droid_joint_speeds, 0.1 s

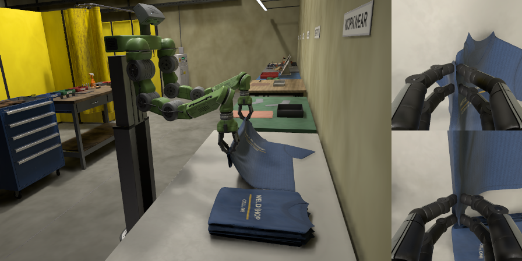R joints 18 11 55 48 125 143 107, 569 -347 974, 5 0 -100, 100 0 5, 1, tips 18 -5 146, 18 12 147, -18 10 147, -18 -7 147. L joints 7 5 61 48 124 144 -64, 570 256 976, 5 0 -100, 100 0 5, 1, tips 18 6 146, 18 -10 147, -18 -9 147, -18 7 147. Torso joints 754. Base. Camera 805 -1618 1448, -28 92 -28, 96 28 -5

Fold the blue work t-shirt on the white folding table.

[-0.03, 0.30, 0.05, -0.27, -0.14, 0.18, -0.11, 1.00, 0.000, 0.000, 0.000, 0.000, 0.000, 0.000, 0.000, 0.000, 0.000, 0.000, 0.000, 0.000, -0.01, 0.30, 0.06, -0.27, -0.11, 0.14, -0.10, 1.00, 0.000, 0.000, 0.000, 0.000, 0.000, 0.000, 0.000, 0.000, 0.000, 0.000, 0.000, 0.000, 0.000, 0.000, 0.000, 0.00]
